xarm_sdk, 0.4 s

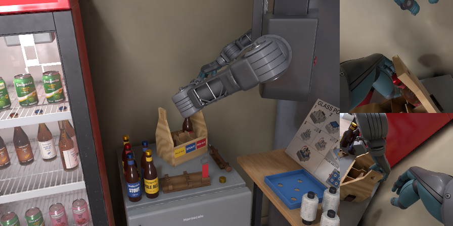R 424 -351 342, 29 -7 -95, 78 60 19, 15, tips 15 32 124, 24 62 126, 6 62 125, -10 40 66. L 489 -235 219, 12 -8 -99, -85 51 -15, 34, tips 14 -23 124, 24 -72 125, 6 -71 126, -10 -41 60. Base. Camera -74 1145 843, 40 -83 -39, -91 -41 -6
right.set_servo_cartesian([423.9, -350.8, 342.1, 168.6, 13.5, 125.0])
right.set_gripper_position(133)
right.move_thumb(14.6, 31.7, 123.8)
right.move_index(23.6, 61.5, 125.5)
right.move_middle(6.2, 62.0, 125.2)
right.move_ring(-10.0, 40.3, 65.8)
left.set_servo_cartesian([489.2, -234.7, 219.3, -171.5, -0.3, -120.9])
left.set_gripper_position(299)
left.move_thumb(14.2, -22.8, 124.3)
left.move_index(23.7, -72.3, 125.2)
left.move_middle(6.3, -70.9, 125.6)
left.move_ring(-10.2, -40.8, 60.2)
base.move(0.0, 0.0, 0.0)

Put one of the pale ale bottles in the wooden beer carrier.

right.set_servo_cartesian([423.8, -350.6, 342.1, 168.6, 13.5, 125.0])
right.set_gripper_position(139)
right.move_thumb(14.5, 32.2, 123.9)
right.move_middle(6.2, 62.7, 125.4)
right.move_ring(-10.0, 40.8, 65.4)
left.set_servo_cartesian([488.3, -234.7, 233.4, -171.5, -0.2, -120.9])
left.set_gripper_position(295)
left.move_thumb(14.4, -22.1, 124.3)
left.move_index(23.7, -70.7, 125.1)
left.move_middle(6.2, -71.5, 125.6)
left.move_ring(-9.9, -40.4, 66.2)
